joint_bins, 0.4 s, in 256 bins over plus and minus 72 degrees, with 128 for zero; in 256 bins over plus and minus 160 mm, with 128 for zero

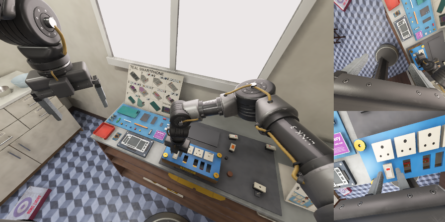R joints 83 1 -113 92 -67 -8 20, 451 -25 888, 0 0 -100, -34 -94 0, 34. L joints 145 39 -115 131 -71 39 -152, 380 259 1267, 0 0 -100, 48 -88 0, 110. Torso joints 839. Base. Camera 130 5 1535, 69 4 -72, 6 -100 0

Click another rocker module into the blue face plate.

134 144 130 135 126 132 142 95 128 128 128 128 128 128 128 255 128 128 128 128
